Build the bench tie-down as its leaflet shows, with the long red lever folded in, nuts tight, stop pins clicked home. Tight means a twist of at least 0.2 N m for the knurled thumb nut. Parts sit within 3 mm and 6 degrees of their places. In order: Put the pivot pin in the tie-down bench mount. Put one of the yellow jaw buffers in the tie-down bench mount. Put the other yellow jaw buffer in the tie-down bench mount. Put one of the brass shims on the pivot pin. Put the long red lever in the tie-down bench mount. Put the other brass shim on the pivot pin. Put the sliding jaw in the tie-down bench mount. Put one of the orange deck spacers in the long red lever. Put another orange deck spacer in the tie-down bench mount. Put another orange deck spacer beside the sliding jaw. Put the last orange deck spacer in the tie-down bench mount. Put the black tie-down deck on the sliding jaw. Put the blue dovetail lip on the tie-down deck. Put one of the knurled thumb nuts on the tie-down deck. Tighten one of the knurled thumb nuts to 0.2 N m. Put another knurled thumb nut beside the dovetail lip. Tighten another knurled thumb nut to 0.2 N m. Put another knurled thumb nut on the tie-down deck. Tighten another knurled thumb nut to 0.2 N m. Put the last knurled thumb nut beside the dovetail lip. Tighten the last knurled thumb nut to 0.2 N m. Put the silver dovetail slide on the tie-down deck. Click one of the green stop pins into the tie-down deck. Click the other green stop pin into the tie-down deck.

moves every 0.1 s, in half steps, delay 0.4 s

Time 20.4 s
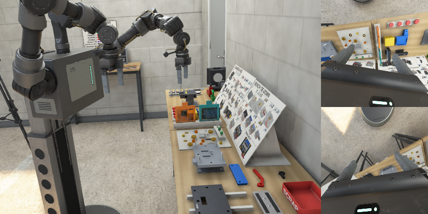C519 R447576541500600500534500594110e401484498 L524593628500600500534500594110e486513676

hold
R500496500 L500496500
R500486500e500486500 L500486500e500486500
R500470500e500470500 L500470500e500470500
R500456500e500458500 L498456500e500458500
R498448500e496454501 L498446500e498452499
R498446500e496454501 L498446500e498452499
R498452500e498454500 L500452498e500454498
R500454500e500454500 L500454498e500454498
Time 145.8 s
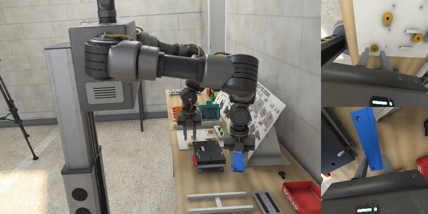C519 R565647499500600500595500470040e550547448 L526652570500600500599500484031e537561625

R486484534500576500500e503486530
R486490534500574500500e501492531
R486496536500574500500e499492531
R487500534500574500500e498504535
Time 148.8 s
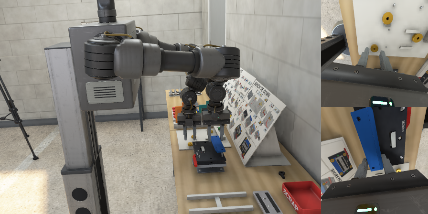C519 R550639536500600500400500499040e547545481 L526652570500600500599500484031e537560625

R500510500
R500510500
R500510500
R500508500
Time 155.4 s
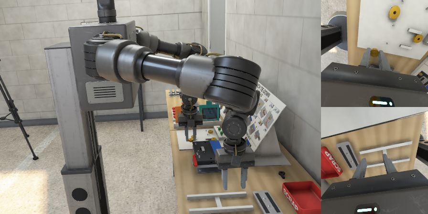C519 R549639450501600500400501497047e534540399 L527650564501600499600499507023e542556618

L504496450500450500500
L503504469500468500500
L503506485
L501506498498496500500
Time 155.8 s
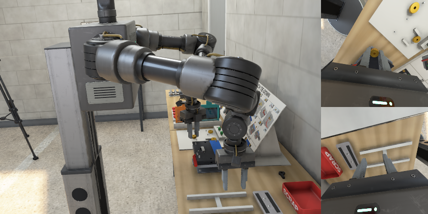C519 R549640449501600500400501497047e534540399 L529640549500600500585500552023e549545600

hold
hold
hold
hold
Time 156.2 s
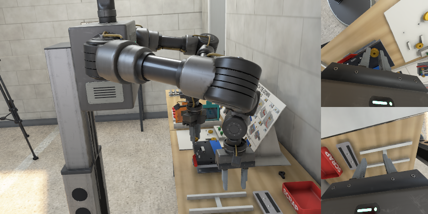C519 R550640449501600500400501497047e534540399 L529640542500600501570500571023e550546593

L498500500
L498504500
L499508502
L500510500
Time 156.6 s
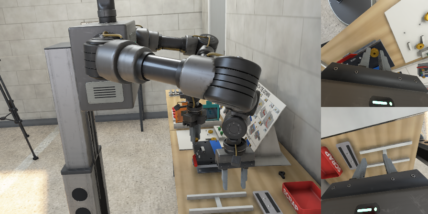C519 R549639450501600500400501497047e534540399 L529640542500600500570500572023e550546594

L500508500
L500510500
L500508500
hold
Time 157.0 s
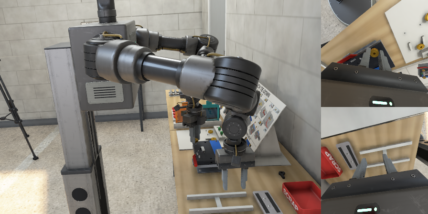C519 R549639450501600500400501497047e534540399 L529641542500600500570500572023e550547594

L500500500
hold
hold
hold
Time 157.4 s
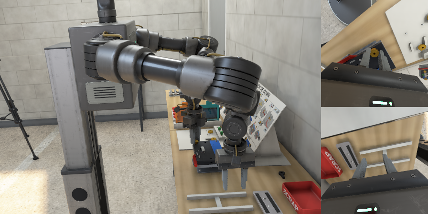C519 R549639449501600500400501497047e534540399 L529643542500600500570500572023e549548594

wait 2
L500500502502544500500
L500500502501588498500
L500502502500610498500
L500500502502614500500e504486491
L502500501502614500500
L502500501502614500500e505478488
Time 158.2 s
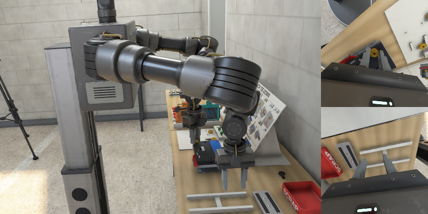C519 R549639450501600500400501497047e534540399 L529643542500600500576500565023e550548593

L502500501500612500500
L502502500500612500500
L502500500500614500500
L502500500500614500500e502486489
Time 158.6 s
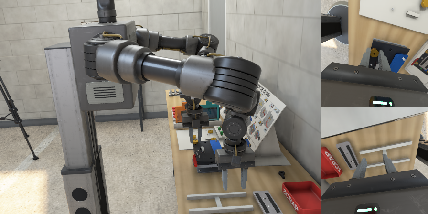C519 R549640450501600500400501497047e534540399 L530643542500600500600500493023e550546592

L502500500500614500500
L502500500500614500500e503480485
L500500500500614500500
L500500500500614498500
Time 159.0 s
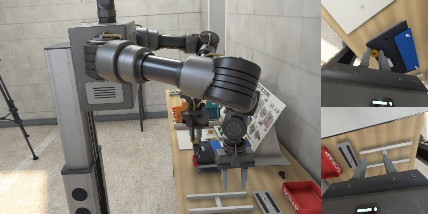C519 R549639450501600500400501497047e534540399 L530643542500600500565500424023e551543591

L500500500500614500500
L500500500500614500500e501484485
L500500500500612500500
L500502500500614500500
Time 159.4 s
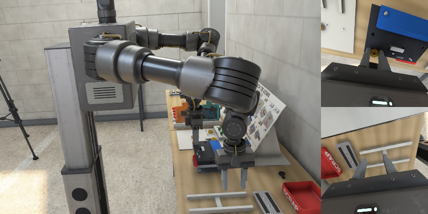C519 R549640450501600500400501497047e534540399 L530643542500600500493500400023e551539588

L500500500500614500500e499498494
L498500500500614500500e498508500
L498500500500614500500
L498500500500614500500
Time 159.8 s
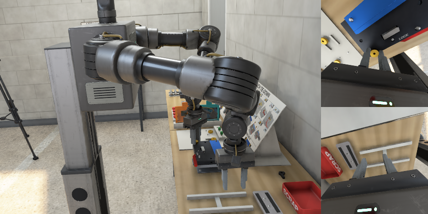C519 R549639450501600500400501497047e534540399 L530643542500600500424500435023e551537586

L498502500500614500500e501496498
L498502500500614500500e499508502
L498500500500614500500
L499500502500614500500
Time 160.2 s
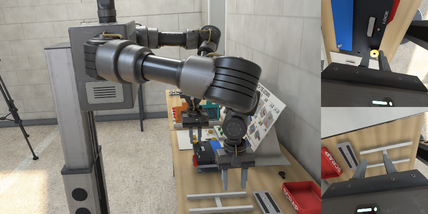C519 R550640450501600500400501497047e534540399 L530643542500600500400500508023e551537585

L499500502500614500500
L499500502500606500500
L499500502500570500500
L500500500500530500500
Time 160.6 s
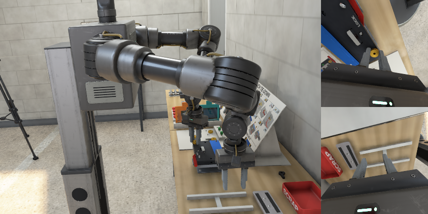C519 R550639450501600500400501497047e534540399 L529643542500600500435500576023e551536585

hold
hold
hold
L500500500500500500510
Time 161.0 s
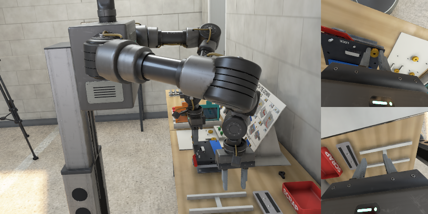C519 R549640449501600500400501497047e534540399 L529643542500600500497500600023e551535584

L500500500500500500509
hold
hold
L500500500500476500500
L500500500500434500500e500502502
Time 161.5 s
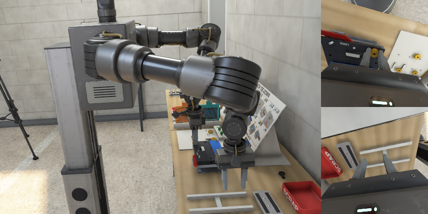C519 R549639450501600500400501497047e534540399 L529643542500600500500500600022e551535584

L500500500500402500500
L500500500500390500500
L500500500500388500500
L502500500500386500500
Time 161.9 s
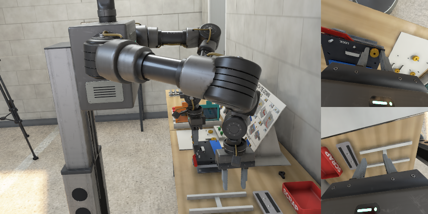C519 R549639450501600500400501497047e534540399 L529643542500600500489500599031e551535584

L502500500500386500500
L500500500500386500500e500510508
L500500500500386500500
L502500500500386500500
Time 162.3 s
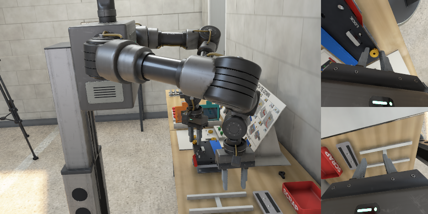C519 R549639450501600500400501497047e534540399 L529643542500600500424500565031e551537586

L502500500500386500500
L500500502500386500500
L500500502500388500500
L500500502500388500500e497510505
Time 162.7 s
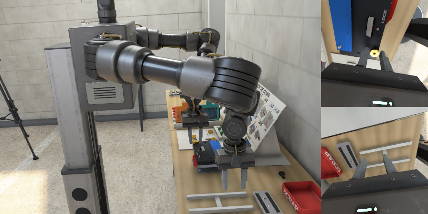C519 R549640450501600500400501497047e534540399 L530643542500600500400500492031e551540588

L498500500500386500500
L498500500502386500500
L498500500502386500500
L500500500500388500500
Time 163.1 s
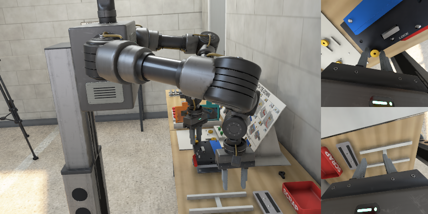C519 R550639450501600500400501497047e534540399 L530643542500600500435500424031e551544591

L500500502500386500500
L500500500500386498500e499508504
L500500500500386500500
L498500499500386500500e501496496
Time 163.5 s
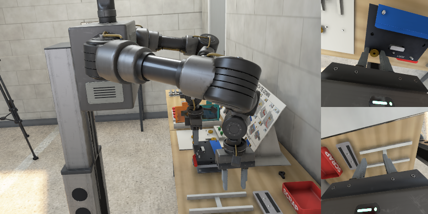C519 R549640449501600500400501497047e534540399 L530643542500600500508500400031e550546592

L498500500500386500500e503488493
L500500500500388500500
L500500500500388500500
L500500500500386500500
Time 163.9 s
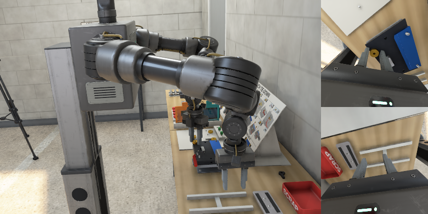C519 R549639450501600500400501497047e534540399 L530643542500600500576500435031e549549593

L498500500500386500500e501496496
L500500500500388500500e504484493
L500498500500410500500
L498500500500450500500
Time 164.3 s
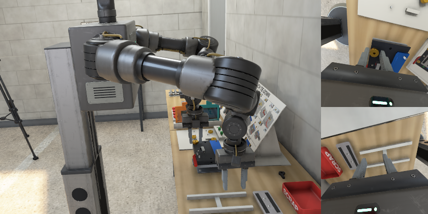C519 R549639450501600500400501497047e534540399 L530643542500600500600500508031e549548593

hold
hold
L500500500
L500500500500502500469
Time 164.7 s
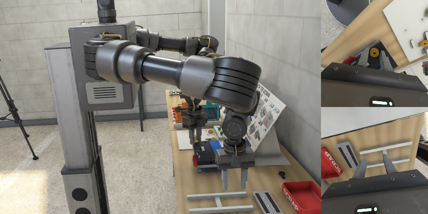C519 R549640449501600500400501497047e534540399 L530643542500600500572500569031e550548592

hold
hold
hold
L500500500500506500500
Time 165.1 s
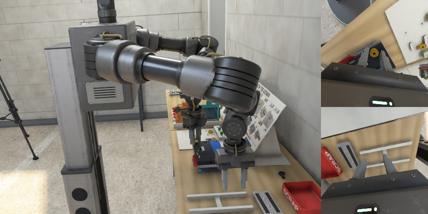C519 R550639450501600500400501497047e534540399 L530643542501600500571500571031e550548593

L500500500500544500500
L500500500500584500500e503486493
L500500500500608502500
L500500500500612502500
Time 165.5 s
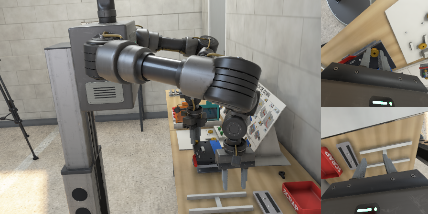C519 R549639450501600500400501497047e534540399 L530643542500600500571500570022e550548593

L500500500500614500500e504482491
L500500500500614500500
L500500500500614500500
L500500500500612500500
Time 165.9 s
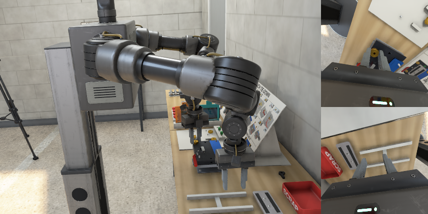C519 R549639450501600500400501497047e534540399 L530643542500600500598500521022e550546592

L500500500500614500500e502486491
L500500500500616500500
L500500500500614500500
L500500500500614500500e504480489
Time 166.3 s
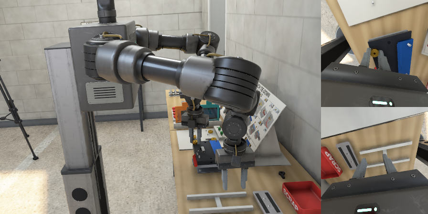C519 R549639450501600500400501497047e534540399 L530643542500600500584500446022e551543590

L500500500500612500500
L500500500500614500500
L500500500500614500500
L500500500500614500500e502484489
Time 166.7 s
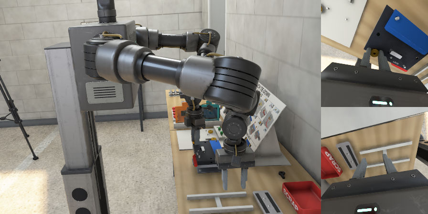C519 R549639450501600500400501497047e534540399 L530643542500600500521500402022e551541588

L500500500500612500500
L500500500500614500500e499506502
L500500500500614500500
L500500500500614500500
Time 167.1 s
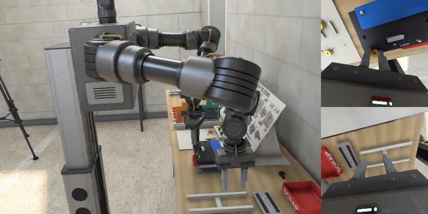C519 R549639450501600500400501497047e534540399 L530643542500600500445500417022e551537586

L500500500500614500500
L500500500500614500500e500508508
L500500500500614500500
L500500500500612500500
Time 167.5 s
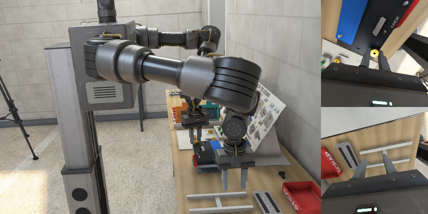C519 R550640450501600500400501497047e534540399 L530643542500600500402500480022e551537586

L500500500500612500500
L500500500500614500500
L500500500500614500500e501482487
L500500500500608500500
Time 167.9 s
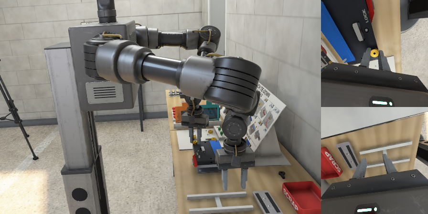C519 R550639450501600500400501497047e534540399 L530643542500600500417500555022e551537586

L500500500500570500500
hold
L500500500500506500500
hold
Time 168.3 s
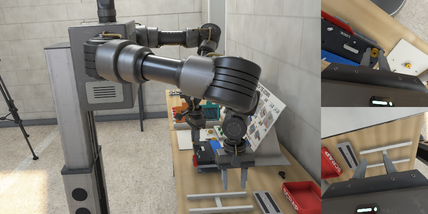C519 R549639450501600500400501497047e534540399 L530643542500600500480500598022e551535584

hold
L500500500500500500510
L500500500500500500509
hold
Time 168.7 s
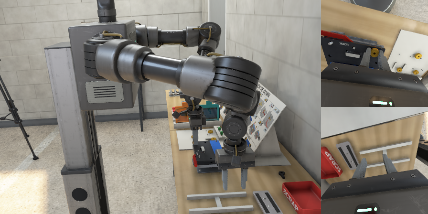C519 R549640450501600500400501497047e534540399 L530643542500600500502500600022e551533583

hold
hold
hold
L500500500500476500500
L500500500500434500500
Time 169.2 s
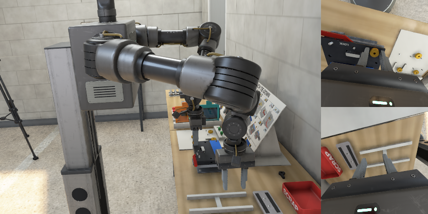C519 R550639450501600500400501497047e534540399 L530643542500600500502500600031e551533583

L500500502500402500500
L500500502500388500500e501510512
L498500500500386500500
L500500500500386500500
L500500500500388500500
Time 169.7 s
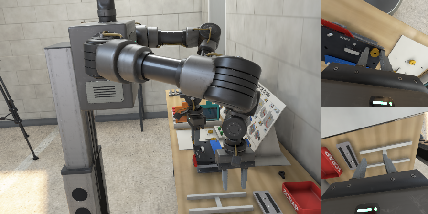C519 R549639449501600500400501497047e534540399 L530643542500600500474500597031e551534584

L500500500500386500500
L498500500500386500500e500510508
L500500500500386500500
L500500500500388500500
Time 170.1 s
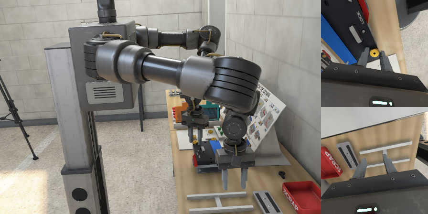C519 R549639450501600500400501497047e534540399 L530643542500600500413500550031e551537586

L500500500500386500500
L500500500500388500500
L500500500502386500500
L500500500502386500500e499512502
